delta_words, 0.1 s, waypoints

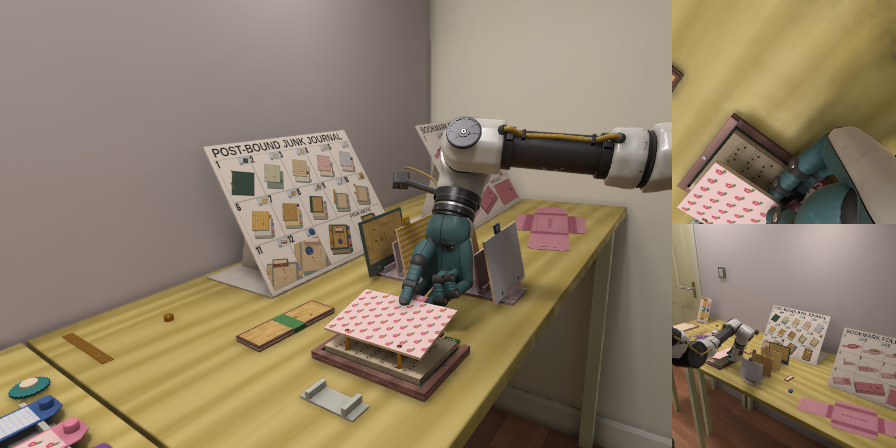R 81 255 561, -59 33 -74, 21 94 26, 0, tips 15 40 124, 23 52 125, 6 52 125, -10 43 56, -22 42 51. Base. Camera 1092, -1 25 97, 100 5 0

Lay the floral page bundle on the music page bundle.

R down 14 tipaway 0 open 1t507541475i495477488m497479486r500499500l500500500 B500500500
